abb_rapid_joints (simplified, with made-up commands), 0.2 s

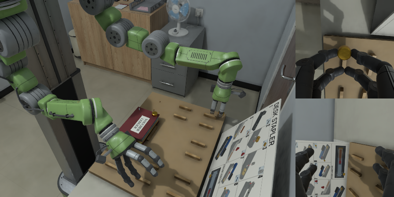R joints 2 -44 60 95 154 66 -20, 549 -241 1019, 81 -14 -57, -58 -10 -81, 114, tips 18 -65 147, 18 65 147, -18 65 147, -18 -65 146. L joints 3 36 34 23 142 114 -127, 657 233 929, 0 0 -100, 7 -100 0, 19, tips 18 17 147, 18 -19 146, -18 -8 143, -18 7 142. Torso joints 775. Base. Camera 744 -540 1619, -39 66 -64, 87 49 -3
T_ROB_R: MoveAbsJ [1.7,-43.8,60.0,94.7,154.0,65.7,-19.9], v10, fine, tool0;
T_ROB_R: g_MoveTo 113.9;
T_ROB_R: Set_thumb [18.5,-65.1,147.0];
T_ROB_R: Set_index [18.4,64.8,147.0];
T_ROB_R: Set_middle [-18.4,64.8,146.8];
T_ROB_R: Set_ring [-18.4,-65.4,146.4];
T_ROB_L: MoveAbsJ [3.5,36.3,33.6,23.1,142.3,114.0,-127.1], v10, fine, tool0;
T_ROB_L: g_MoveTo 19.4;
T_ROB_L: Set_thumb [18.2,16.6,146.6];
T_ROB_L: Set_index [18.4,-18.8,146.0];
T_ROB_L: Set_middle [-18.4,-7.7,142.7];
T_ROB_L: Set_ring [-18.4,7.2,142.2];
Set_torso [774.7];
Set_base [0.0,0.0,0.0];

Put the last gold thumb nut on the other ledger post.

T_ROB_R: Set_thumb [18.5,-65.9,147.0];
T_ROB_R: Set_index [18.4,64.2,146.9];
T_ROB_R: Set_middle [-18.4,65.1,146.7];
T_ROB_R: Set_ring [-18.4,-65.8,146.3];
T_ROB_L: MoveAbsJ [3.4,35.7,34.1,23.5,142.0,114.5,-125.7], v20, fine, tool0;
T_ROB_L: g_MoveTo 4.4;
T_ROB_L: Set_thumb [18.2,7.8,143.0];
T_ROB_L: Set_index [18.4,-5.6,141.3];
T_ROB_L: Set_middle [-18.4,-6.6,141.8];
T_ROB_L: Set_ring [-18.4,6.3,141.8];
Set_base [0.1,0.0,0.0];
